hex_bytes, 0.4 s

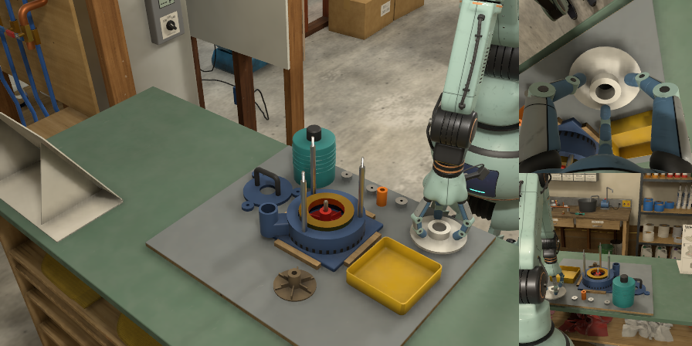R 333 900 1022, 0 100 0, -17 0 -99, 64, tips 0 -40 147, 34 20 147, -34 20 147. Camera 1802, -4 58 81, 100 6 0

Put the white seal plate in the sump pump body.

7FB7F7821800800800A3A8008A57FC77C7B07FF87E7B67F8
